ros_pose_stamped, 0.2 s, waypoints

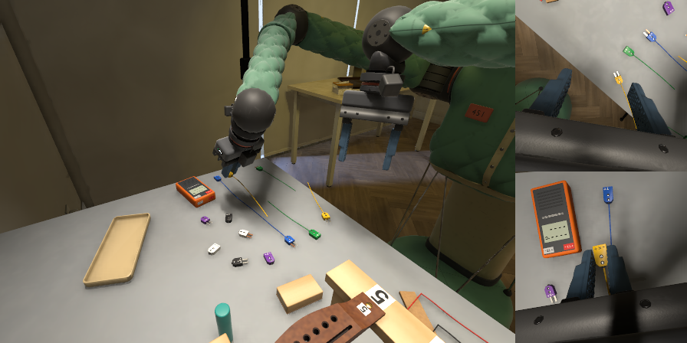R 874 -239 83, 13 -48 -87, -97 -25 0, 16. L 696 21 189, 17 13 -98, 56 -83 -1, 68. Camera 1074 317 417, -39 -77 -50, -89 46 -2
right_pose: {position: {x: 0.8740, y: -0.2392, z: 0.0831}, orientation: {x: 0.765, y: -0.591, z: 0.202, w: 0.156}}
right_gripper: {position: 0.0155}
left_pose: {position: {x: 0.6957, y: 0.0207, z: 0.1893}, orientation: {x: -0.951, y: -0.290, z: -0.103, w: 0.035}}
left_gripper: {position: 0.0681}

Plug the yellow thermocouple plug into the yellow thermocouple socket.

right_pose: {position: {x: 0.8674, y: -0.2258, z: 0.0956}, orientation: {x: 0.676, y: -0.690, z: 0.180, w: 0.186}}
right_gripper: {position: 0.0000}
left_pose: {position: {x: 0.6956, y: -0.0230, z: 0.1568}, orientation: {x: -0.901, y: -0.405, z: -0.143, w: 0.066}}
left_gripper: {position: 0.0632}
